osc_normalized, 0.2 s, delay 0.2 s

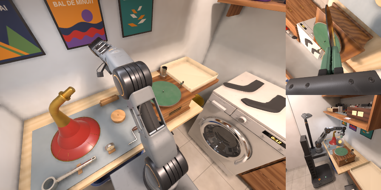R 511 -65 320, -49 -41 -77, 60 49 -64, 2. Base. Camera 8 125 714, 59 -36 -72, -52 -85 0

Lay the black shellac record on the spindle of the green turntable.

[-0.146, -0.232, -0.182, -0.244, 0.174, 0.231, 0.99, 0.000, 0.000, 0.000]
